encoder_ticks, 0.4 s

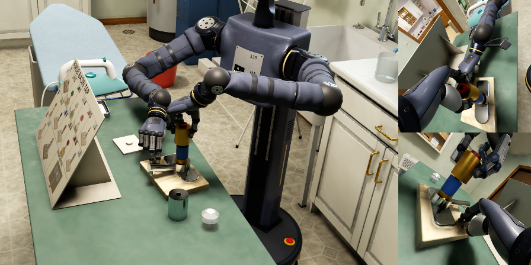R joints 59 27 -70 102 22 -43 45, 604 46 35, 41 32 -85, 67 53 52, 0, tips 16 48 122, 25 53 126, 7 52 126, -10 42 58, -22 42 53. L joints 101 41 -89 84 117 -68 -34, 569 122 157, 0 0 -100, -25 97 0, 39, tips 15 -19 124, 23 -73 125, 7 -73 125, -10 -43 56, -22 -41 51. Torso joints 629. Camera 1540 1027 919, -66 -57 -50, -68 73 6
2725,2358,1254,3211,2301,1557,2565,0,16,48,122,25,53,126,7,52,126,-10,42,58,-22,42,53,3194,2515,1040,3009,3385,1277,1662,39,15,-19,124,23,-73,125,7,-73,125,-10,-43,56,-22,-41,51,629

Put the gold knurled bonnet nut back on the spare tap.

2719,2352,1246,3194,2302,1562,2562,0,16,49,122,23,47,124,6,45,123,-11,42,58,-22,41,53,3201,2507,1027,2969,3409,1261,1633,24,16,-29,122,23,-67,124,6,-67,123,-10,-43,56,-21,-41,52,628
